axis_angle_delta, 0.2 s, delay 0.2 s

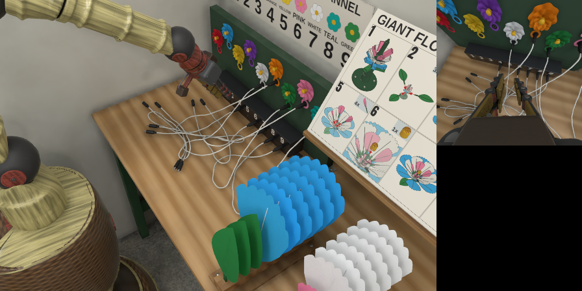R 628 17 186, 52 18 -84, 35 -94 1, 24. Camera 179 -831 919, 32 63 -71, 88 -48 -4

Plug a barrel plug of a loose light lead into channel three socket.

position: -1.7 9.9 -5.5; rotation: -0.26 0.34 0.90 41.1
